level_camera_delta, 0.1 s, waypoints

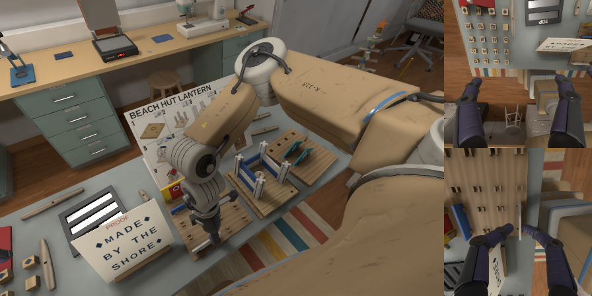R -35 593 220, 0 100 0, 51 0 -86, 15, tips 0 -16 146, 0 15 146. L -378 334 43, 0 100 0, 79 0 62, 126, tips 0 75 146, 0 -74 147. Base. Head -38 48. Camera 678, 0 75 67, 100 0 0

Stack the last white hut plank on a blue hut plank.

R493519489500494500501t500501500i500500500 L501500500 B500500500 E504500
